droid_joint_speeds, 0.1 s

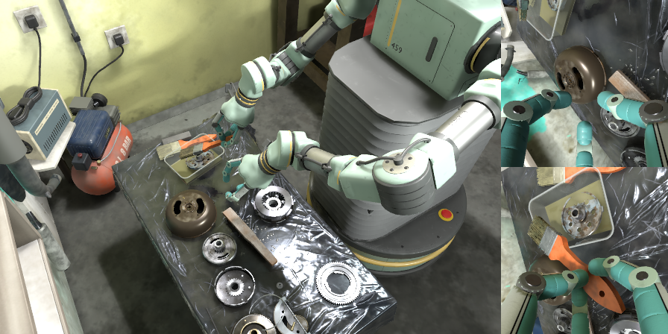R joints 27 22 -27 117 75 -148 -53, 507 -230 566, 41 -15 -90, -71 57 -41, 9, tips 0 -4 141, 17 4 145, -16 3 145. L joints 84 15 -112 94 58 -48 100, 570 -63 569, 45 -42 -79, -82 15 -55, 34, tips 0 25 147, 21 -12 147, -22 -13 146. Torso joints 100. Camera 832 530 1454, -30 -55 -78, -86 50 -3

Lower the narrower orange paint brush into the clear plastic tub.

[0.17, 0.11, -0.15, -0.15, 0.09, 0.08, 0.18, 1.00, 0.000, 0.000, 0.000, 0.000, 0.000, 0.000, 0.000, 0.000, 0.000, -0.01, 0.00, 0.00, 0.00, -0.01, 0.00, 0.00, 0.76, 0.000, 0.000, 0.000, 0.000, 0.000, 0.000, 0.000, 0.000, 0.000, 0.003]
